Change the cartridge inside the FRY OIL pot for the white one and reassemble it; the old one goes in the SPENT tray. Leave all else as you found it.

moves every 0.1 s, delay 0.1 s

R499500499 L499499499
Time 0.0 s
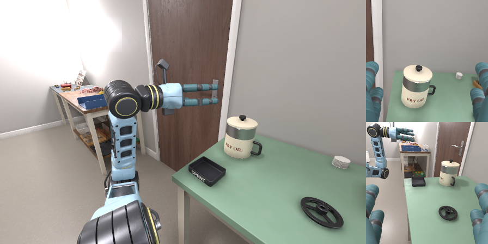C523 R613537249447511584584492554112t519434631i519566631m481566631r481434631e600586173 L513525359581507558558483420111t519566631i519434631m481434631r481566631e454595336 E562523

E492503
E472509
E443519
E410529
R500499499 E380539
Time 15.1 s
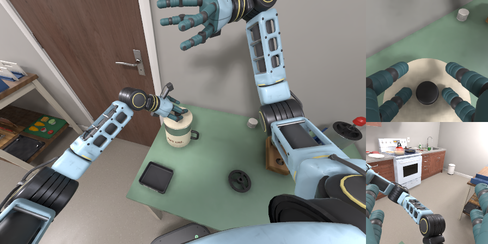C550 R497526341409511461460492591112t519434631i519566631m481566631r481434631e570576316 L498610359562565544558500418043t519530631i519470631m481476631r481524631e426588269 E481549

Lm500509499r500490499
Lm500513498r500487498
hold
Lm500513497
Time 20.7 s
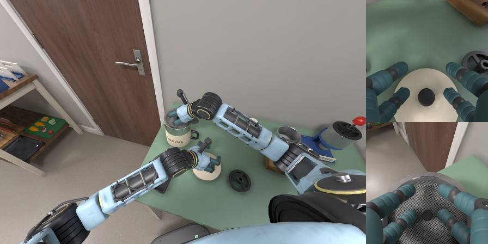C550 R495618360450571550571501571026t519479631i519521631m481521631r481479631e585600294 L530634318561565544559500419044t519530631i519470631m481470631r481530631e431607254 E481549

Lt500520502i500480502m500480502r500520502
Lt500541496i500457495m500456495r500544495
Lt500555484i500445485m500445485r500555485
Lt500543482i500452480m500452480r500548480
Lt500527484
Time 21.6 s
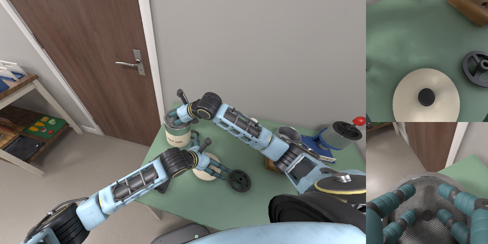C550 R495618360450571550571501571026t519479631i519521631m481521631r481478631e585600294 L530634318561565544559500419111t519594613i519406614m481406614r481594613e431607254 E481549

Rr500513498
Rm500487498r500513498
Rm500487497r500513497
Rm500486495r500514496
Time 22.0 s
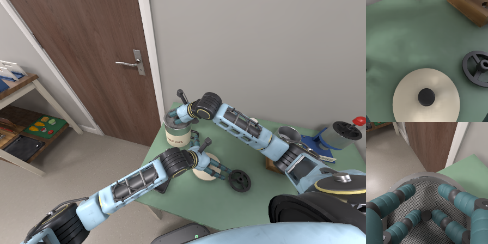C550 R495618360450571550571501571026t519479631i519521631m481512631r481487631e585600294 L530634318561565544559500419111t519594613i519406613m481406613r481592615e431607254 E481549

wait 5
R499489499 Lt500495504i500505504m500505504r500495504
R500478499
R506468500500502500500
R516467501500504499500 L499497499t500497502i500504503m500503502
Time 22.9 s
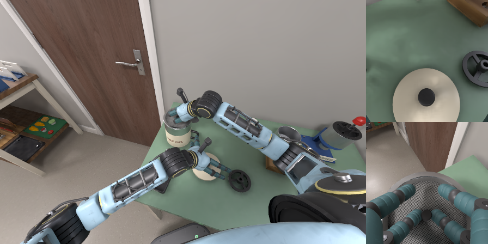C550 R495615360450571550571501571026t519479631i519521631m481512631r481487632e585598295 L530634318561565544559500419111t519590617i519410616m481410617r481589617e431607254 E481549

R534473504500509499500 L499489499t500500499i500499499m500499498r500501499
R552482507501513499500 L498478500501500499500t500496503i500509506m500508505r500491506e496493507
R566494509500516500500 L495463504502501498500t500498501i500502501m500502501r500499500e492489511
R572504510500518500500 L489453508503501496500t500492505i500512508m500512508r500489507e487485512
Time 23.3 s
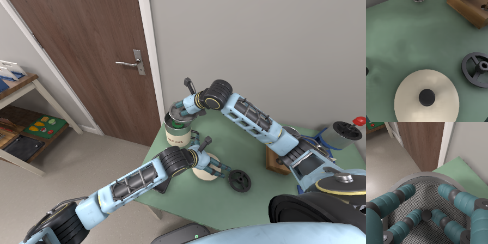C550 R505607361454571554576500565026t519479631i519521631m481512631r481487632e590596295 L530631318561565545559500419111t519588617i519411618m481412617r481587619e431606254 E481549

R572516510500518500500 L479447517505502493500t500501499i500498499m500500499r500503498
R569526510500518499500 L469448525507503489500t500501499i500498498m500498499
R564537509500516499500 L460457534510505486500t500503498m500495496
R558546508501515499500e522491471 L453467540511506483500
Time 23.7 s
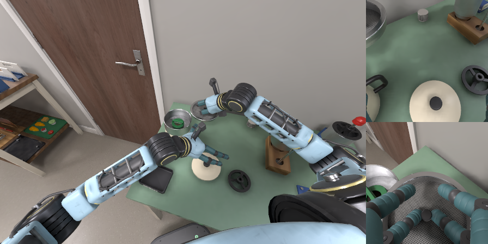C550 R531612366467571562589501546026t519479631i519521631m481512631r481487632e607589282 L523613324568557547557500418111t519586619i519415620m481416620r481585620e422600257 E481549

R549555507501513499500e513500474 L449480545512506481500
R540561505500511499500e504509478 L446490548513506480500
R529561503500507499500e496516483 L445501550513505479500
R519559501500505499500e491520487 L446509550512504479500
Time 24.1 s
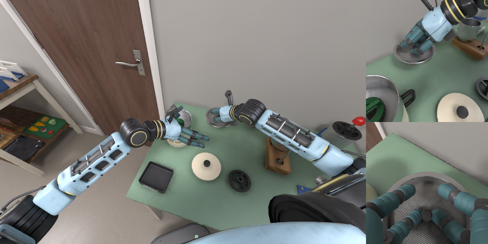C550 R548630369476571567594501533026t519479631i519521631m481512631r481487632e611590274 L507606339582535546549500413111t519586619i519414619m481415619r481587619e413597255 E481549

R511551499 L454517544510503481500
R505543498 L466523535509503484500
R502532498 L483531523506502489500
R500523498 L497537513
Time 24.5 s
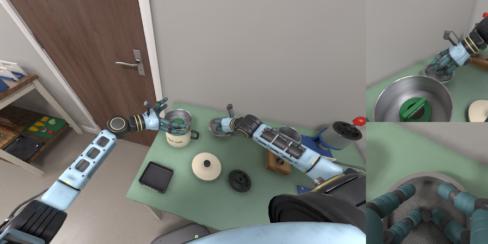C550 R552647370479571567595500530026t519479631i519521631m481512631r481487632e607596271 L492611354589512545545500411111t519586619i519414619m481415619r481587619e424602256 E481549

R500513498 L507540506
L510538504
L509532502
L507524501
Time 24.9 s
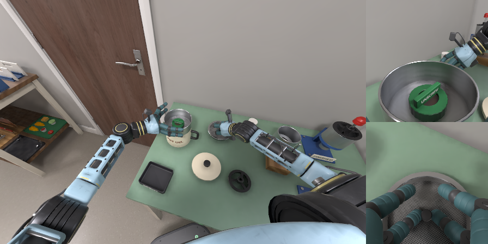C550 R552652369479571567595500530026t519479631i519521631m481512631r481487632e606598270 L494624357589508544545500410111t519586619i519414619m481415619r481587619e433603259 E481549

R499499499 L504514500
hold
hold
hold
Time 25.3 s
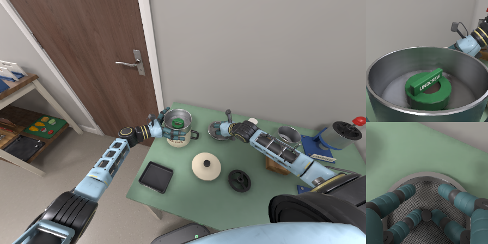C550 R552652369479571567595500530026t519479631i519521631m481512631r481487632e606598270 L495629358589509545545500411111t519586619i519414619m481415619r481587619e435602260 E481549

Rm500490496r500510496 Lt500494504i500506504m500506504r500496502
R500498499m500497499r500503499 Lt500488508i500512508m500512508r500490506
Rt500499500i500501500m500501500r500499500 Li500512508m500512508r500490506
R500497499t500496500i500504500m500503500r500497500 Lt500491505i500509506m500510506r500490506
R499489499t500494500i500506500m500505500r500495500 Lt500497501i500507504m500507504r500488507
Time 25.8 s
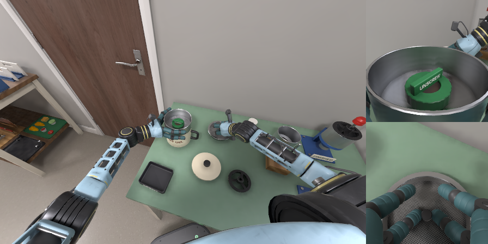C550 R552652369479571567595500530026t519479631i519521631m481513632r481486632e606598270 L495629357589509545545500411111t519577625i519424626m481425626r481578624e435602260 E481549

R498478499m500515499r500486499 Lt500499500i500502501m500503502r500493504
R491465498497496499500t500498500i500502500m500512499r500489499 Lt500499500i500503501m500501500r500499500
R481456496493491497500e509476523 Lt500491504i500514505m500512505r500490504
R468450494488483494500m500503500r500498500 Lt500483506i500526508m500525507r500477507
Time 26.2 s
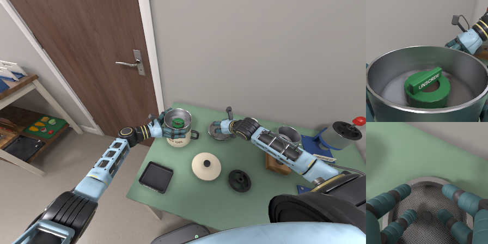C550 R550644369478572566595500532036t519473631i519526631m481525631r481475631e608593273 L495629358589509545545500411111t519575626i519426627m481427627r481574627e435602260 E481549

R456448491483478492500 Lt500478507i500535508m500535508r500467508
R448448490481473490500 Lt500479507i500533508r500468508
R442449489480471488500 Li500533508
R438452488480468485500
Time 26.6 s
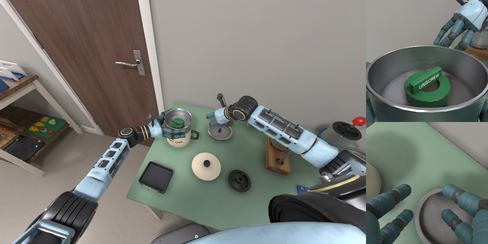C550 R536628367472585546584499554036t519474631i519526631m481527631r481474631e602589289 L495629358589509545545500411111t519571627i519430628m481430628r481571628e435603260 E481549

R435455488480467483500
R432459487482465480500
R431465486484465478500e416472556
R435479486487468478500e422465544
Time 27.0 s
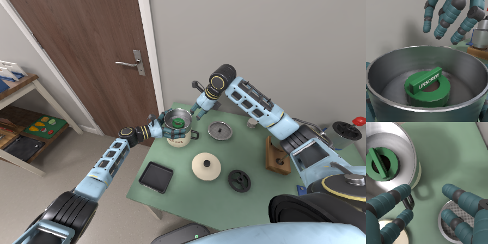C550 R515615362479597515558499582036t519474631i519526631m481527631r481474632e578586309 L495629357589509545545500411111t519571627i519430628m481430628r481571628e436603260 E481549

R444494488490473480500e432463532
R462508492494481486500e454476517
R478515495497489492500
R492514497
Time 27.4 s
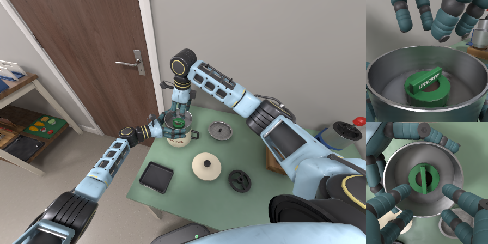C550 R498613358499600500531500595036t519474631i519526631m481527631r481474632e560576317 L496629357589509545545500411111t519571627i519430628m481430628r481571628e436603260 E481549

hold
hold
R500500499
hold
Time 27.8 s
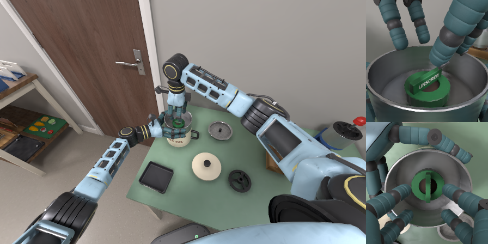C550 R497616358500600500529500596036t519474631i519526631m481527631r481474632e559577317 L495629357589509545545500411111t519571627i519430628m481430628r481571628e436603260 E481549

hold
R500499499t500505500i500495500m500495500r500506500
hold
R500505500t500505500i500495500m500495500r500506500
R500513501t500505500i500495500m500495500r500506500
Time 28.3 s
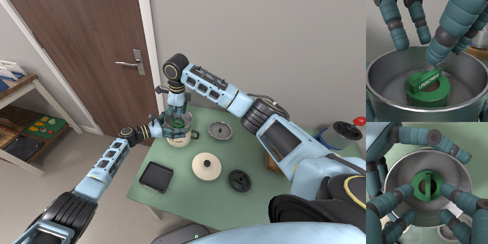C550 R497616358500600500529500596027t519478631i519522631m481522631r481479632e559577317 L495629357589509545545500411111t519571627i519430628m481430628r481571628e436603260 E481549

R500521501t500505500i500495500m500495500
R500524500t500502499i500497499m500496499r500504498
R501522499t500508497i500488496m500487496r500513495
R501518499t500503499i500496499m500495499r500505498
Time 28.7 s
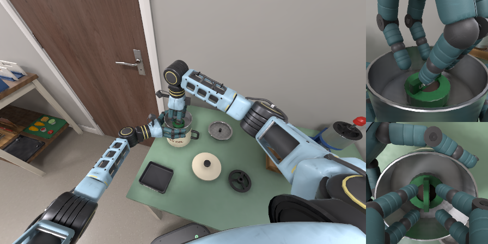C550 R497622359500600500529500596019t519482631i519518631m481518631r481484631e559579316 L495629357589509545545500411111t519571627i519430628m481430628r481571628e436603260 E481549

R501511499t500508498i500489496m500488496r500512496
R500505499t500496502i500504502m500503502r500496502
Rt500497502m500505502r500493503
Rt500495502i500507503m500507503r500492503
